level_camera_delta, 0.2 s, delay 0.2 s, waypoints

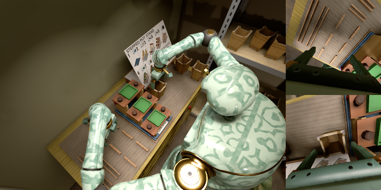R 78 769 641, -1 100 -1, -61 -1 -79, 110. L -185 736 280, 0 100 0, 30 0 95, 110. Base. Camera 1739, -2 82 57, 100 3 0

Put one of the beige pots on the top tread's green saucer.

R500513500 L500500500500501501500 B500500500
